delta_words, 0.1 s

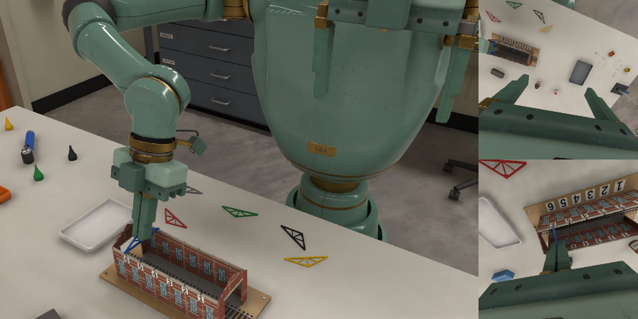R -150 463 549, -17 95 -25, 82 -1 -57, 1. L 140 185 424, 0 100 0, 89 0 -46, 110. Camera 550, 0 52 85, 100 0 0

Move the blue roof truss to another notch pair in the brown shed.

R right 1 down 3 near 1 tipaway 1 ccw 2 tipright 1 close 1 L right 0
